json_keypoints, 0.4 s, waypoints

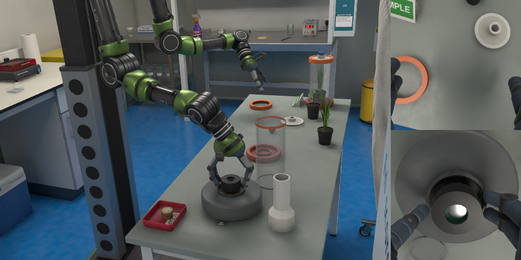R 529 -383 87, 0 0 -100, -100 4 0, 66, tips 0 -42 146, 12 41 146, -12 41 146. L 508 395 145, 47 3 -88, 10 -99 2, 126, tips 0 75 145, 12 -74 147, -12 -74 147. Camera 777 -1414 695, -29 88 -38, 95 29 -7
{"right": {"points": [528.0, -382.4, 207.0, 571.5, -384.9, 87.2, 485.5, -381.0, 86.9], "thumb": [0.0, -42.1, 145.5], "index": [11.5, 40.9, 146.3], "middle": [-11.5, 41.3, 146.2]}, "left": {"points": [451.0, 392.4, 250.5, 515.1, 322.8, 146.6, 500.8, 468.1, 143.1], "thumb": [0.0, 75.2, 145.4], "index": [11.5, -74.1, 146.5], "middle": [-11.5, -74.1, 146.5]}}

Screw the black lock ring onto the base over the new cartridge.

{"right": {"points": [529.0, -382.3, 207.1, 568.7, -366.4, 86.9, 488.6, -399.2, 87.3], "thumb": [0.0, -42.0, 145.6], "index": [11.5, 41.2, 146.3], "middle": [-11.5, 41.7, 146.2]}, "left": {"points": [451.4, 392.5, 250.1, 516.0, 323.2, 146.3, 500.7, 468.5, 142.7]}}
